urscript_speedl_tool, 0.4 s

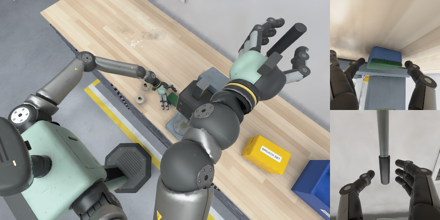R 236 251 224, 68 3 73, -73 0 68, 48, tips 0 -34 145, 23 32 147, 0 32 147, -23 32 147. L 45 1022 443, 63 73 -27, 39 0 92, 95, tips 0 57 145, 23 -103 129, 0 -55 147, -23 -103 129. Camera 1049, -1 95 32, 100 1 0

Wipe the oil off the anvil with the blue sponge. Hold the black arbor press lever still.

speedl(in_tool([0.000, 0.000, 0.000, 0.00, 0.00, 0.00]), a=5) # right
rq_move(179) # right
set_thumb([0.000, 0.013, 0.000]) # right
set_index([0.000, -0.013, 0.000]) # right
set_middle([0.000, -0.013, 0.000]) # right
set_ring([0.000, -0.013, 0.000]) # right
speedl(in_tool([0.000, 0.000, 0.000, 0.00, 0.00, 0.00]), a=5) # left
rq_move(99) # left
set_thumb([0.000, -0.028, 0.000]) # left
set_index([0.000, 0.000, 0.000]) # left
set_middle([0.000, 0.025, 0.000]) # left
set_ring([0.000, 0.000, 0.000]) # left
